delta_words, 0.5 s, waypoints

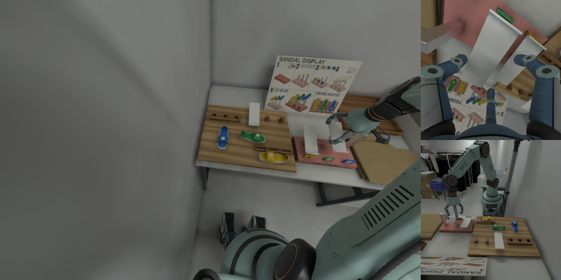R 557 508 349, 3 98 20, -99 1 14, 92, tips 0 -55 147, 47 27 147, -47 27 147. Base. Camera 1465, 0 85 52, 100 0 0

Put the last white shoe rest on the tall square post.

R left 86 up 25 away 50 tipaway 12 cw 1 tipright 8 open 1t500500500i500500500m499500500 B499500500
